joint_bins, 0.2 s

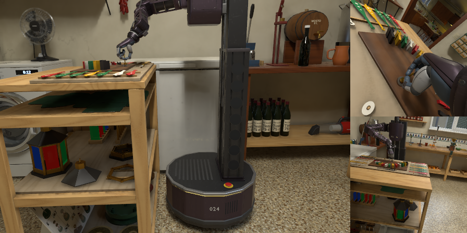R joints 86 19 -118 114 26 -55 97, 443 74 881, 3 12 -99, 87 48 9, 0, tips 15 29 91, 17 42 92, 5 37 56, -8 34 51, -18 34 46. Torso joints 687. Base. Camera 141 1358 944, 4 -96 -27, -100 -4 -2

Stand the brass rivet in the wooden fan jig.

127 128 128 128 127 128 128 0 128 128 128 128 128 128 128 128 128 128 128 128 128 128 128 128 128 128 128
